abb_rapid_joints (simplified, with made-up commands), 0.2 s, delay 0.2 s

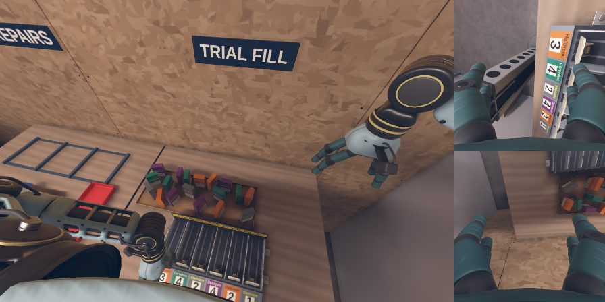R joints 99 50 -85 109 100 -99 -30, 440 -181 443, 0 0 -100, 0 100 0, 112, tips 19 -66 131, 19 66 131, -19 66 131, -19 -66 131. L joints 27 76 -90 137 -126 70 71, 108 236 137, -39 -3 -92, 92 8 -39, 112, tips 19 66 131, 19 -66 131, -19 -66 131, -19 66 131. Torso joints 939. Base. Head 17 49. Camera 127 24 787, 63 20 -75, 30 -95 0
T_ROB_R: MoveAbsJ [99.4,49.8,-85.5,109.0,99.7,-99.0,-29.8], v10, fine, tool0;
T_ROB_R: g_MoveTo 111.7;
T_ROB_R: Set_thumb [18.6,-65.9,131.2];
T_ROB_R: Set_index [18.6,65.7,131.2];
T_ROB_R: Set_middle [-18.6,65.7,131.2];
T_ROB_R: Set_ring [-18.6,-65.7,131.2];
T_ROB_L: MoveAbsJ [26.9,75.9,-89.6,137.0,-125.6,70.4,71.4], v10, fine, tool0;
T_ROB_L: g_MoveTo 111.7;
T_ROB_L: Set_thumb [18.6,66.1,131.0];
T_ROB_L: Set_index [18.6,-66.1,131.0];
T_ROB_L: Set_middle [-18.6,-66.1,131.0];
T_ROB_L: Set_ring [-18.6,66.1,131.0];
Set_torso [939.2];
Set_base [0.0,0.0,0.0];
Set_head [17.3,48.7];

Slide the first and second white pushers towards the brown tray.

T_ROB_R: MoveAbsJ [99.4,49.7,-85.5,108.8,99.6,-99.0,-29.9], v10, fine, tool0;
T_ROB_L: MoveAbsJ [24.2,71.1,-91.0,129.6,-128.4,66.9,70.6], v150, fine, tool0;
Set_base [-0.2,0.1,0.0];
